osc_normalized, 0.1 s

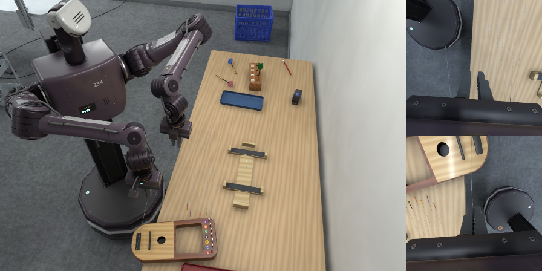R 536 9 931, 0 -1 -100, -63 -78 1, 2. L 418 200 969, -6 -2 -100, 72 69 -6, 12. Camera 1104 -138 1879, -55 37 -75, 56 83 1

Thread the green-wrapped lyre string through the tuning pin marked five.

[0.037, 0.103, -0.003, 0.004, -0.001, -0.037, 0.91, 0.015, 0.022, -0.003, 0.001, 0.006, -0.007, 0.79]
